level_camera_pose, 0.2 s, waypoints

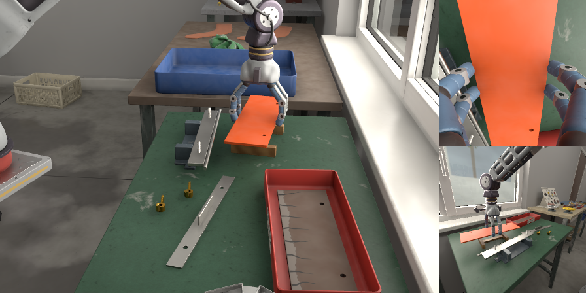R 98 458 1182, 0 100 0, 97 0 -25, 93, tips 18 -57 147, 18 52 147, -18 53 147, -18 -56 147. Base. Camera 532, 0 42 91, 100 0 0
R525615545500600500597500475093t500500500i500500500m500500500r500500500 B500500500

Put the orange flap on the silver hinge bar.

R510605543500600500597500476079t500504500i500489500m500489500r500514501
